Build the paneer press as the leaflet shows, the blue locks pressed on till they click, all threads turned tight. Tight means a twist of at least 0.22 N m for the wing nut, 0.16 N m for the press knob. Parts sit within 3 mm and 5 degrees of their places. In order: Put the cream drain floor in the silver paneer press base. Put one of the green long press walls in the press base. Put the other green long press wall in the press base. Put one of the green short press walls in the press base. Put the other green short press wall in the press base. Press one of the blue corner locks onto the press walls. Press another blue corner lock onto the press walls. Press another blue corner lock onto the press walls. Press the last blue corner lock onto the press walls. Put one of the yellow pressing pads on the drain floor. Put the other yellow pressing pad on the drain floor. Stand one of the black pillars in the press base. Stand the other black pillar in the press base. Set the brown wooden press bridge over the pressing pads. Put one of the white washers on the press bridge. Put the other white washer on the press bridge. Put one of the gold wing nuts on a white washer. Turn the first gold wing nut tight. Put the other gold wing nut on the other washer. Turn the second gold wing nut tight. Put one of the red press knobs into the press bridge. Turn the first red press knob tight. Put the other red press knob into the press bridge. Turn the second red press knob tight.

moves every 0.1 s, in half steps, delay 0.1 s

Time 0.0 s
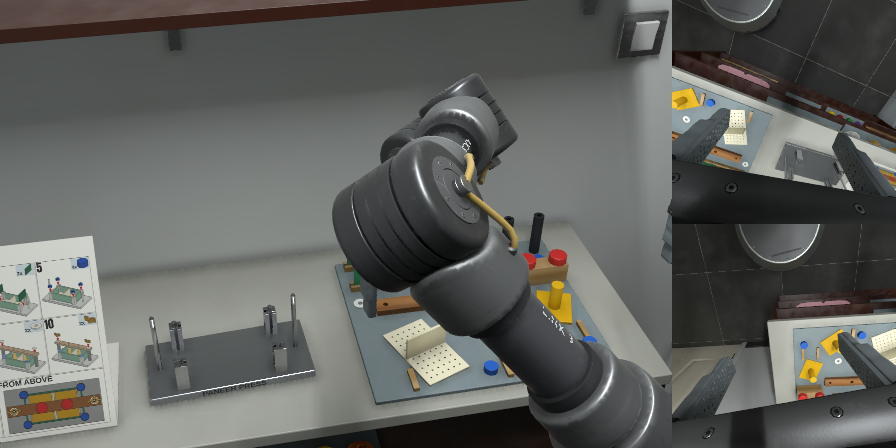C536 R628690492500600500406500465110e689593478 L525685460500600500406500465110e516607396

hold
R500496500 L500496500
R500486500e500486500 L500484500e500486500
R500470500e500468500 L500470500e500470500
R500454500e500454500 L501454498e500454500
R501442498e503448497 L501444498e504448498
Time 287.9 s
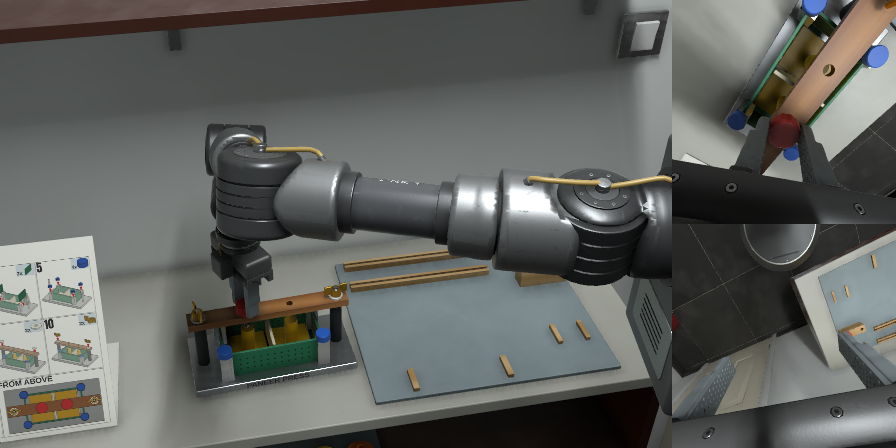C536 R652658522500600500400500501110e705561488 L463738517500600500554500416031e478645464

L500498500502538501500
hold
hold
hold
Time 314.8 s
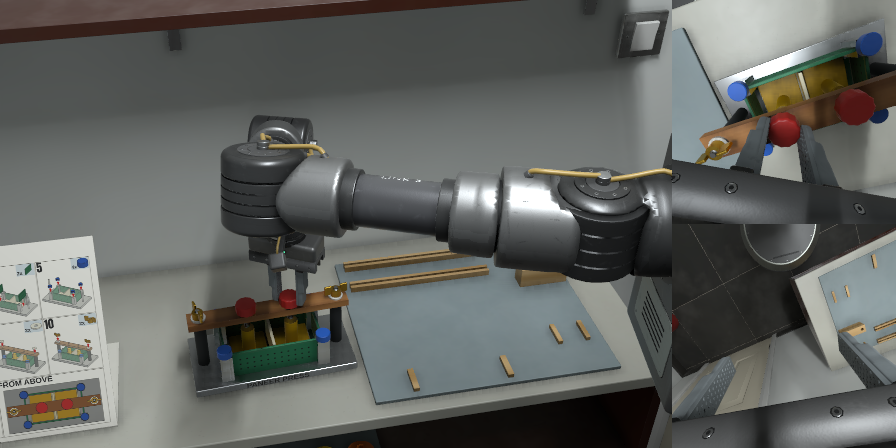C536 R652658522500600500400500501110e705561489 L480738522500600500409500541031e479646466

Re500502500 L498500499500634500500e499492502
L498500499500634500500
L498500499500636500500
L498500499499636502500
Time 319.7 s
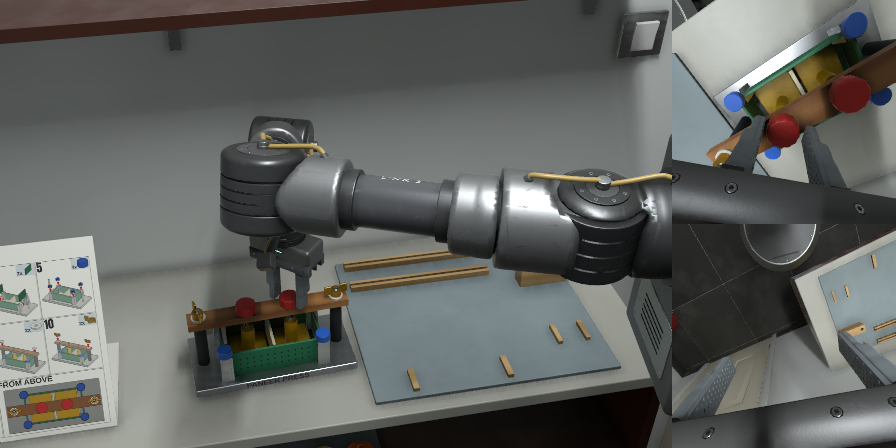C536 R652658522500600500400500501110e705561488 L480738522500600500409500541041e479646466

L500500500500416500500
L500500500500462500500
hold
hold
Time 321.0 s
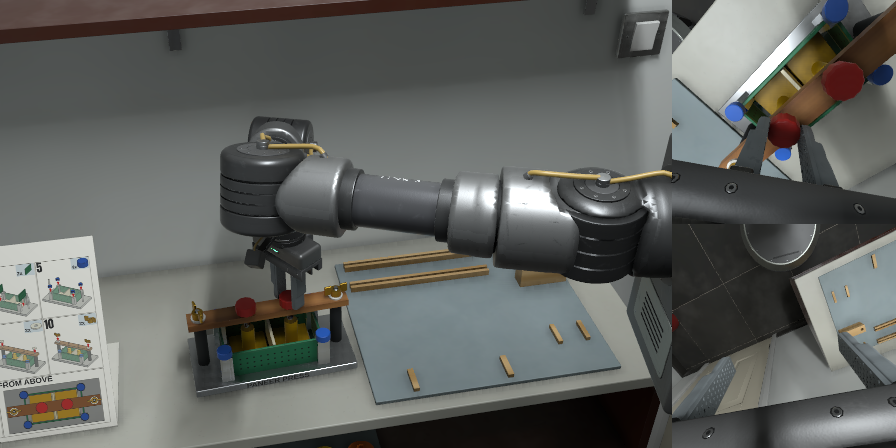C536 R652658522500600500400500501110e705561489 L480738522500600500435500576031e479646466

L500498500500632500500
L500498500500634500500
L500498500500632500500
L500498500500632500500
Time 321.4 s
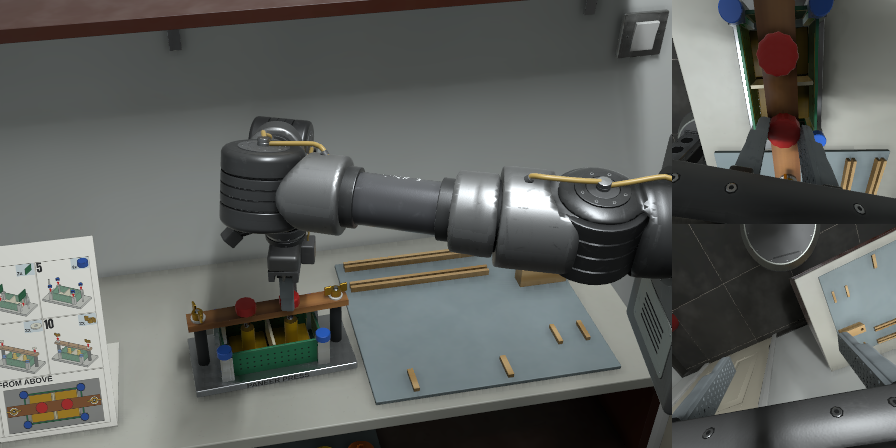C536 R652658522500600500400500501110e705561489 L480738522500600500516500599031e479645466

L498498499500632500500
L498498499500632500500
L498498499500632500500e500494500
L498498499502632501500
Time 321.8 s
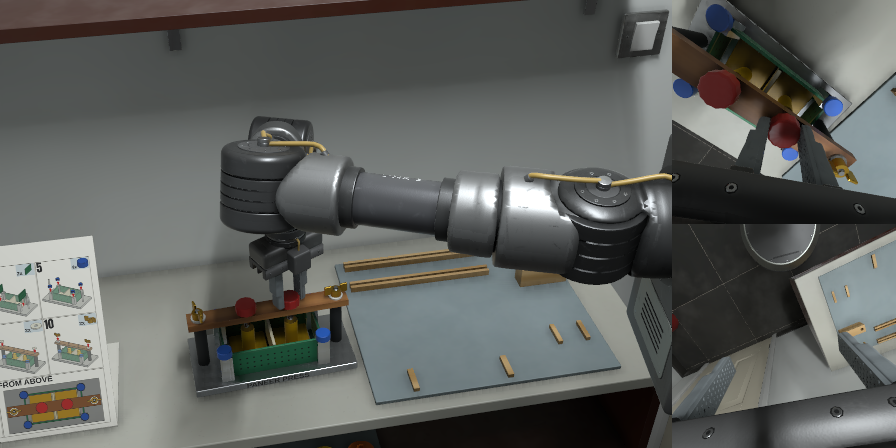C536 R652658522500600500400500501110e705561489 L480738522500600500585500552031e479645467

L498498499502632501500
L498498499500632500500
L498498499500634500500
Re500502500 L498498499500634500500e501492503
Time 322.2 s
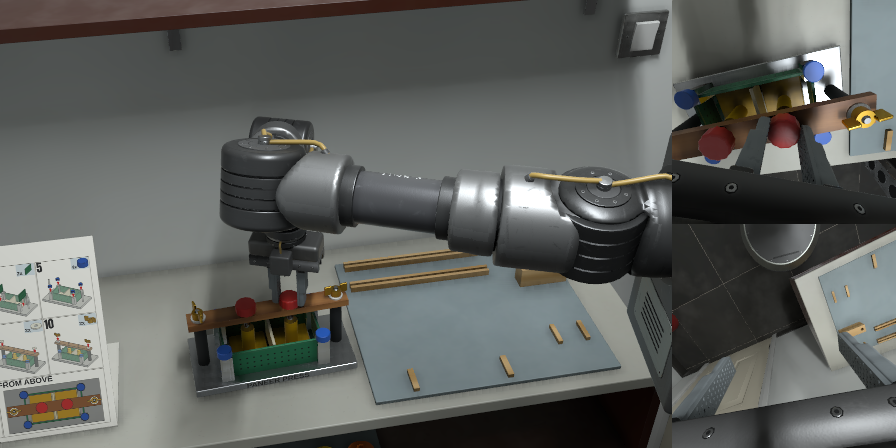C536 R652658522500600500400500501110e705561489 L480738522500600500595500470031e479645466

L498500499500628500500
L499500502502590501500
hold
L500502500500512500500
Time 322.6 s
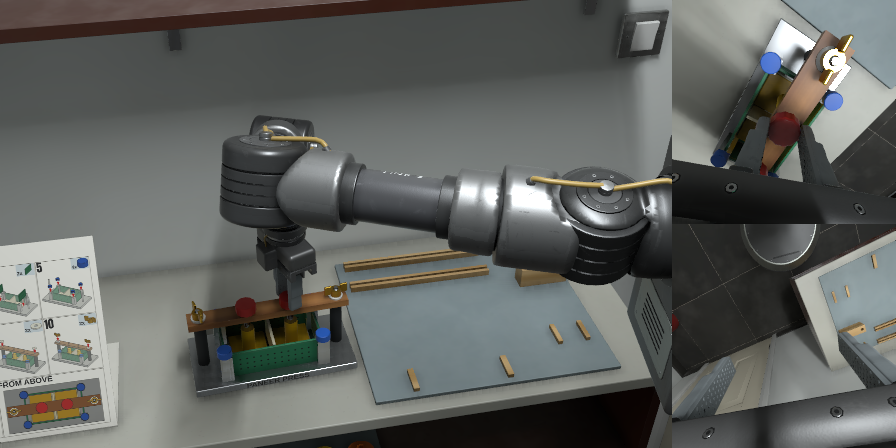C536 R652658521500600500400500501110e705561489 L480738522500600500548500412031e479644467

hold
hold
L500502500499500502512
L500500500500498500500
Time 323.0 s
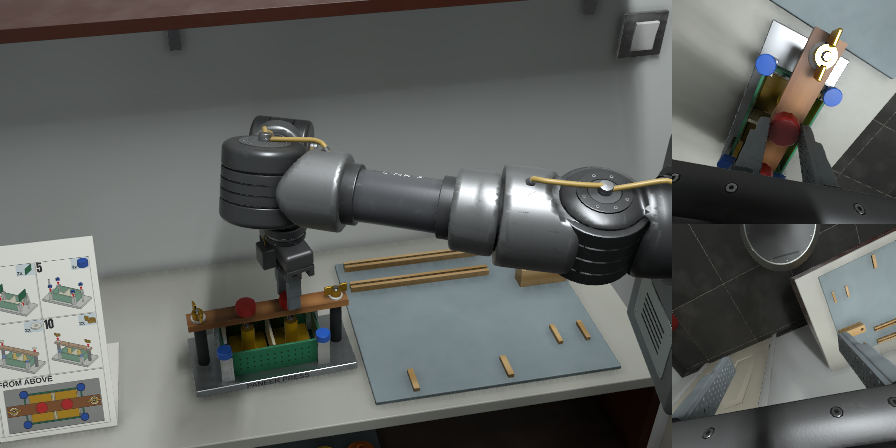C536 R652658521500600500400500501110e705561489 L480738522500600500544500410031e479644467

L500484500
L501468496
L510466484
L519474464
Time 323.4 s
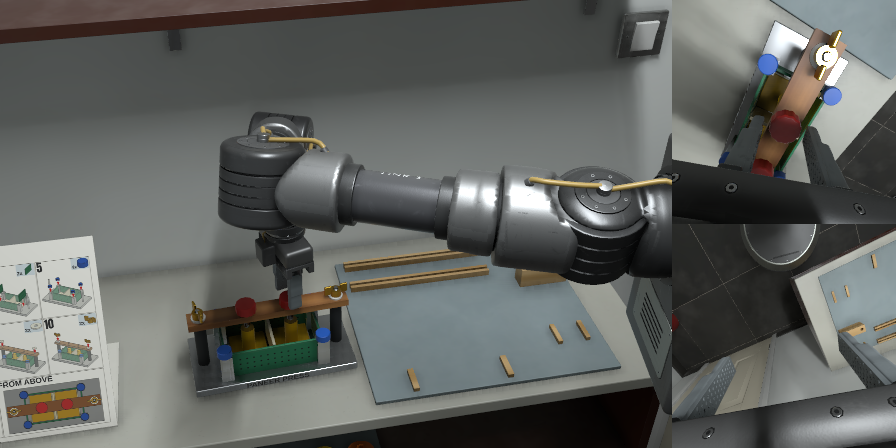C536 R652658522500600500400500501110e705561489 L480736522500600500545500411043e479643466

L530486436
L540494410500502500537
L547500389
L549502377
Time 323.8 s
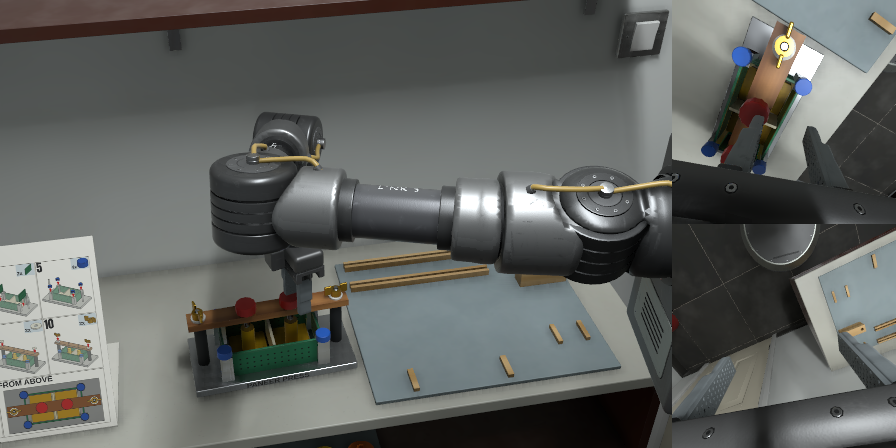C536 R652658522500600500400500501110e705561489 L485732511500600500545500411043e477645454

L543502371e502508384
L532502371e508484386
Re500502500 L516502385498502499500e514464399
Re501502496 L505502406e516460417
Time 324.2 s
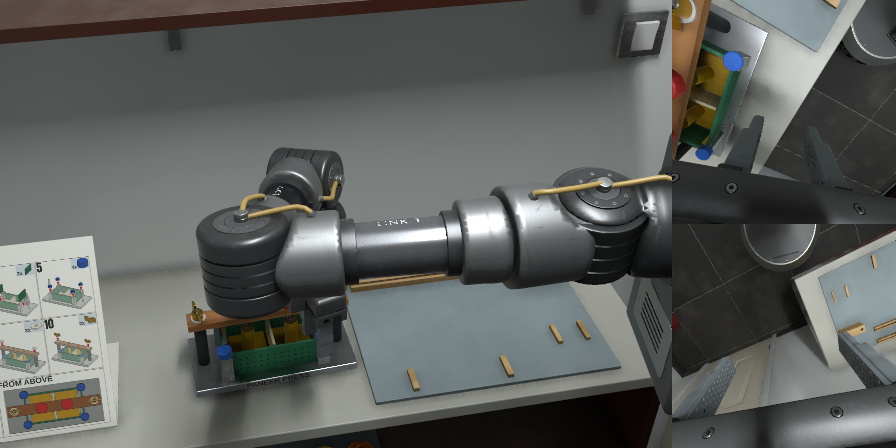C536 R652658521500600500400500501110e705561489 L493733488500600501544501410044e477647432

L499502436e513466443
L497502461e510478465
L500502483e505488487
hold
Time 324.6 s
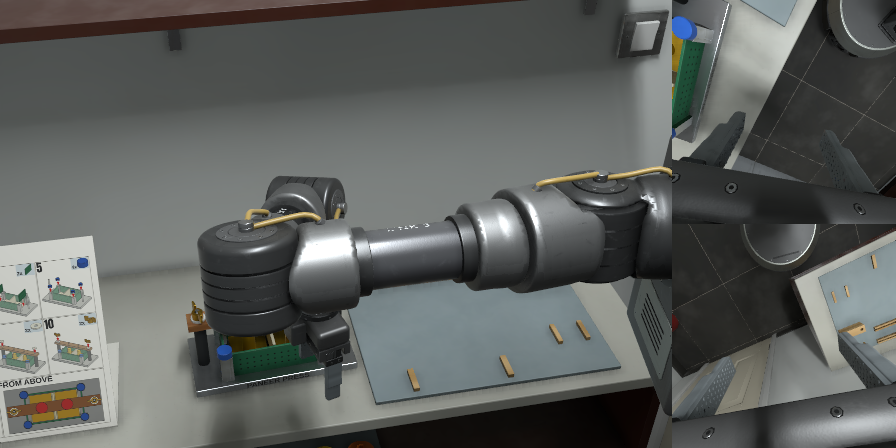C536 R652658521500600500400500501110e705561488 L494733474500600500543500410080e480641420

hold
hold
hold
L501498498
hold
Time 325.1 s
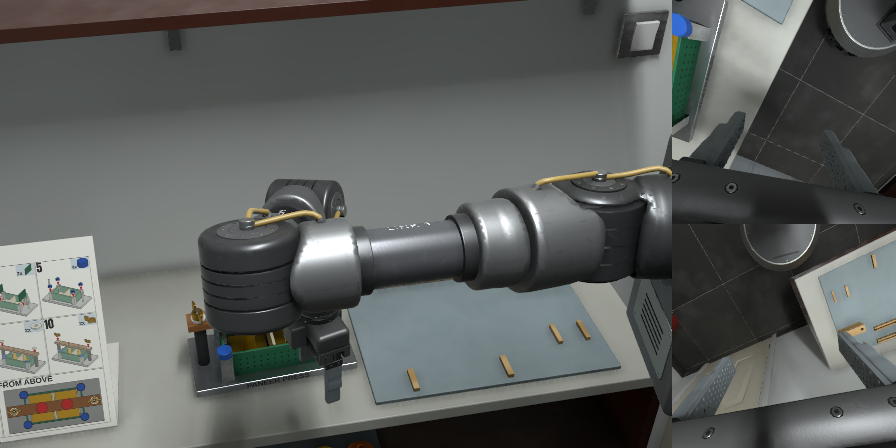C536 R652658522500600500400500501110e705561488 L494733473500600500543500410080e480641419

hold
hold
hold
L500500500
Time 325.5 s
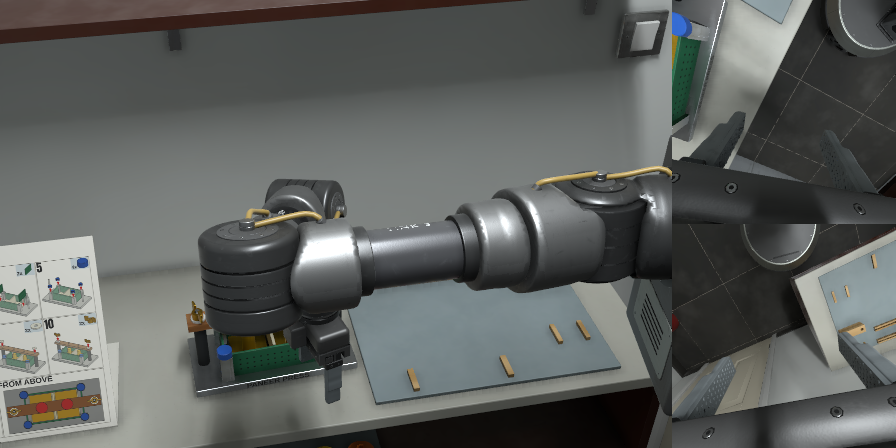C536 R652658522500600500400500501110e705561488 L494733473500600500544500410080e480640419

hold
hold
hold
hold
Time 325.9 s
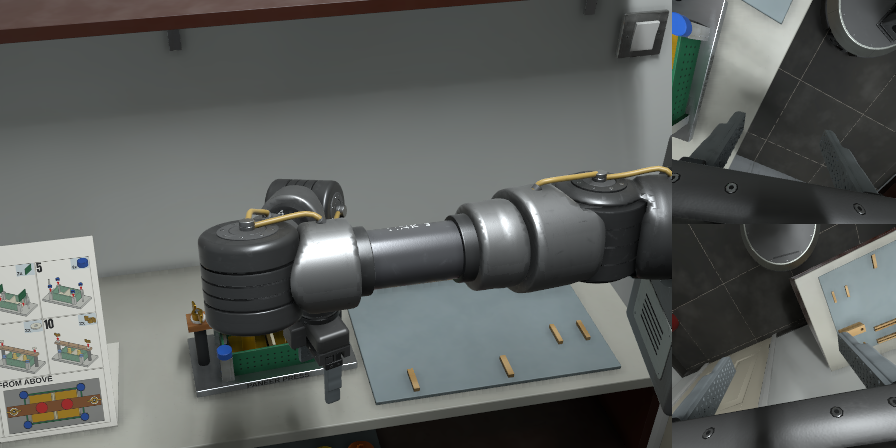C536 R652658522500600500400500501110e705561488 L494733473500600500544500410080e480640419

hold
hold
hold
hold
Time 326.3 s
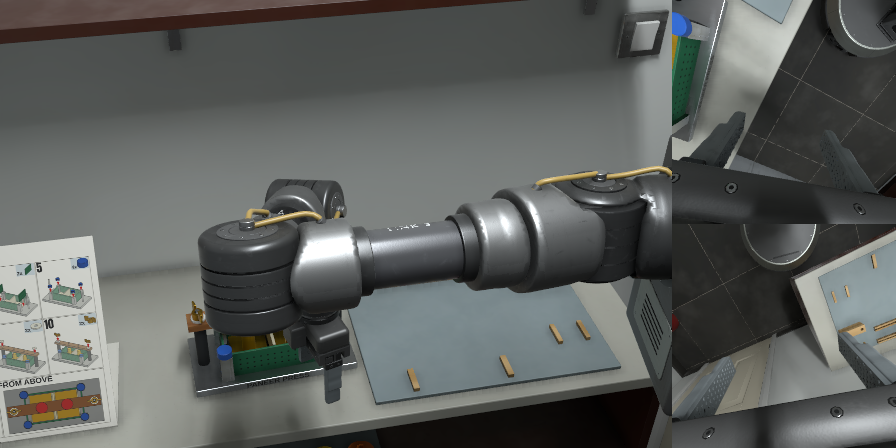C536 R652658522500600500400500501110e705561488 L494733473500600500544500410080e480640419

done
